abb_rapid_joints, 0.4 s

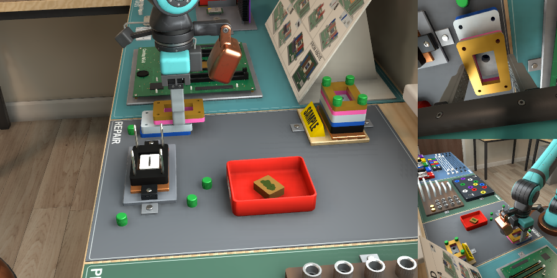R joints -44 5 113 0 63 20, 498 415 39, 0 -1 -100, -41 91 -1, 57. Camera 851 -328 506, -31 78 -55, 94 35 -3
MoveAbsJ [-43.6,4.7,112.9,-0.4,62.6,19.5], vmax, fine, tool0;
g_MoveTo 57.4;

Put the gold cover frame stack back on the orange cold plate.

MoveAbsJ [-44.2,2.9,115.2,-0.4,62.1,20.1], vmax, fine, tool0;
g_MoveTo 47.4;
